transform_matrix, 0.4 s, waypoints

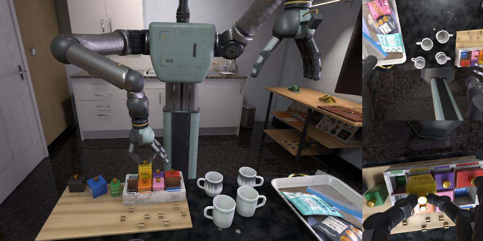R 445 -121 887, -1 6 -100, -14 99 6, 11, tips 0 -16 144, 23 81 144, 0 13 146, -23 87 141. L 567 292 1255, 0 0 -100, 0 -100 0, 126, tips 0 76 145, 23 -74 147, 0 -74 147, -23 -74 147. Base. Camera 1136 40 1322, -93 -3 -35, -4 100 2
right matrix: -0.990 -0.141 -0.014 0.445 -0.141 0.988 0.063 -0.121 0.005 0.064 -0.998 0.887; gripper: 0.011; thumb: 0.000 -0.016 0.144; index: 0.023 0.081 0.144; middle: 0.000 0.013 0.146; ring: -0.023 0.087 0.141
left matrix: 1.000 0.000 -0.002 0.567 0.000 -1.000 0.000 0.292 -0.002 0.000 -1.000 1.255; gripper: 0.126; thumb: 0.000 0.076 0.145; index: 0.023 -0.074 0.147; middle: 0.000 -0.074 0.147; ring: -0.023 -0.074 0.147
base: 0.000 0.000 0.000

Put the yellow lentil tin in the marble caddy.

right matrix: -0.990 -0.141 -0.011 0.448 -0.141 0.988 0.056 -0.121 0.003 0.057 -0.998 0.877; gripper: 0.000; thumb: 0.000 -0.006 0.140; middle: 0.000 -0.004 0.139; ring: -0.023 0.089 0.140
left matrix: 1.000 0.000 -0.002 0.567 0.000 -1.000 -0.001 0.291 -0.002 0.001 -1.000 1.255
